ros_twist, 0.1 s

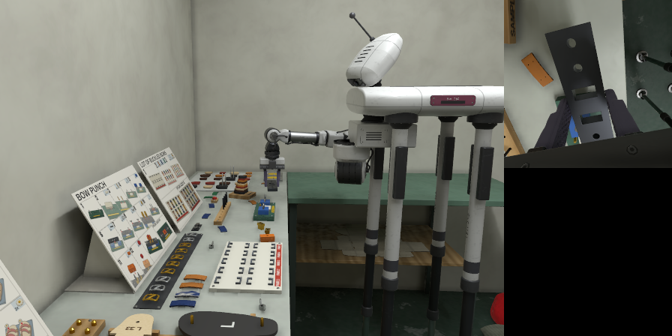R 542 -309 100, 1 0 -100, -100 -8 -1, 44. Base. Camera 482 1518 516, 8 -98 -18, -100 -8 -1

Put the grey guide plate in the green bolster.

twist: {linear: {x: -0.022, y: 0.269, z: 0.025}, angular: {x: 0.00, y: 0.02, z: -0.11}}
gripper: {position: 0.034}
cmd_vel: {linear: {x: 0.000, y: 0.000}, angular: {z: 0.00}}
